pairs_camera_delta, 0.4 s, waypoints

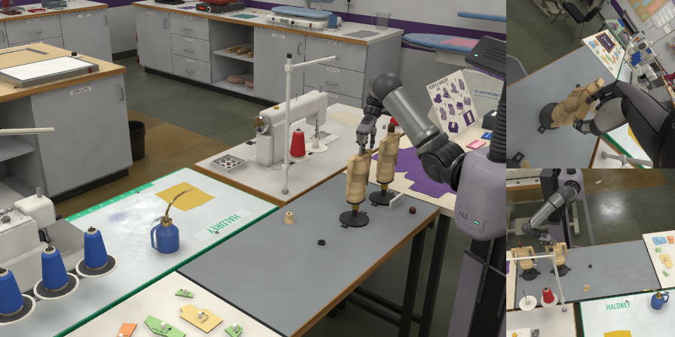R 410 -72 1909, 9 91 40, -67 36 -65, 25, tips 12 13 104, 13 65 106, 5 36 62, -8 34 55. Base. Camera 1795, 0 -90 -43

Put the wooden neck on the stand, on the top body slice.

position x=+2 y=-16 z=-10 rotation rx=+0.0 ry=-0.1 rz=-0.1 grip=+1 thumb thumb_x=+0 thumb_y=+0 thumb_z=+0 index index_x=+0 index_y=-1 index_z=+0 middle middle_x=+0 middle_y=+0 middle_z=-1 ring ring_x=+0 ring_y=+0 ring_z=-1 | base forward=+0 left=+0 turn_left=+0.0
